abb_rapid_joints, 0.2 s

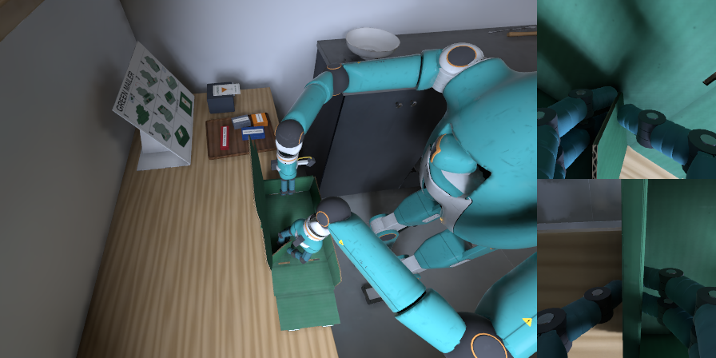R joints 88 42 -61 82 76 -93 -35, 555 -117 833, 0 -1 -100, -2 100 -1, 3, tips 0 -7 144, 12 14 145, -12 12 144. L joints 81 44 -58 95 57 -82 5, 578 94 819, 33 -7 -94, -47 86 -23, 0, tips 0 1 138, 12 -15 147, -12 -14 147. Torso joints 429. Base. Camera 671 352 1508, -8 -60 -80, -99 14 0
T_ROB_R: MoveAbsJ [87.9,42.3,-60.6,82.2,76.0,-93.0,-35.0], vmax, fine, tool0;
T_ROB_R: g_MoveTo 3.4;
T_ROB_R: Set_thumb [0.0,-7.5,143.8];
T_ROB_R: Set_index [11.5,13.6,145.0];
T_ROB_R: Set_middle [-11.5,12.4,144.4];
T_ROB_L: MoveAbsJ [80.6,44.2,-58.3,95.2,56.6,-81.7,5.2], vmax, fine, tool0;
T_ROB_L: g_MoveTo 0.0;
T_ROB_L: Set_thumb [0.0,1.4,137.8];
T_ROB_L: Set_index [11.5,-15.3,146.5];
T_ROB_L: Set_middle [-11.5,-14.2,146.6];
Set_torso [428.7];
Set_base [0.0,0.0,0.0];

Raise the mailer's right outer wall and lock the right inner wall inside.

T_ROB_R: MoveAbsJ [87.7,41.8,-60.9,81.4,75.7,-92.5,-35.4], vmax, fine, tool0;
T_ROB_R: g_MoveTo 0.0;
T_ROB_R: Set_thumb [0.0,12.5,132.7];
T_ROB_R: Set_index [11.5,-0.5,140.1];
T_ROB_R: Set_middle [-11.5,1.2,140.3];
T_ROB_L: MoveAbsJ [80.5,43.9,-58.5,94.7,56.8,-81.5,4.9], vmax, fine, tool0;
T_ROB_L: g_MoveTo 5.6;
T_ROB_L: Set_thumb [0.0,4.3,138.5];
T_ROB_L: Set_index [11.5,-19.1,146.9];
T_ROB_L: Set_middle [-11.5,-16.0,146.4];
